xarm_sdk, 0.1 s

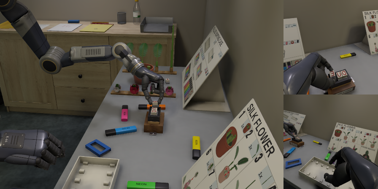R 436 -269 142, 22 50 -84, 95 8 29, 18, tips 15 24 124, 15 70 126, 7 44 74, -10 40 66, -22 39 60. L 647 146 91, 16 -54 -83, -99 -3 -17, 7, tips 15 -32 124, 16 -62 125, 7 -45 62, -10 -43 56, -22 -41 51. Base. Camera 716 -769 558, -12 89 -43, 99 13 0
right.set_servo_cartesian([436.0, -269.5, 141.7, 160.8, -27.2, 103.7])
right.set_gripper_position(156)
right.move_thumb(15.3, 24.0, 124.3)
right.move_index(15.3, 69.7, 125.8)
right.move_middle(6.6, 43.6, 73.7)
right.move_ring(-9.8, 40.2, 66.1)
right.move_little(-21.5, 39.1, 59.5)
left.set_servo_cartesian([646.9, 145.6, 91.0, -168.7, -32.6, -94.1])
left.set_gripper_position(59)
left.move_thumb(15.1, -31.6, 123.9)
left.move_index(15.5, -61.7, 125.0)
left.move_middle(6.9, -44.8, 62.5)
left.move_ring(-10.0, -43.0, 55.7)
left.move_little(-21.7, -41.4, 51.1)
base.move(0.0, 0.0, 0.0)

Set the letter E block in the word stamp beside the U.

right.set_servo_cartesian([436.1, -269.2, 141.8, 160.8, -27.2, 103.6])
right.set_gripper_position(157)
right.move_thumb(15.2, 24.1, 124.3)
right.move_index(14.5, 69.5, 125.7)
right.move_middle(6.6, 43.7, 73.9)
right.move_ring(-9.9, 40.1, 65.8)
right.move_little(-21.2, 39.4, 59.1)
left.set_servo_cartesian([646.1, 142.6, 90.1, -168.7, -32.6, -94.1])
left.set_gripper_position(0)
left.move_thumb(16.0, -39.5, 121.9)
left.move_index(16.4, -54.9, 122.9)
left.move_middle(6.9, -44.8, 62.4)
left.move_ring(-10.4, -42.5, 55.7)
left.move_little(-21.3, -41.4, 51.1)
base.move(0.2, 0.0, 0.0)
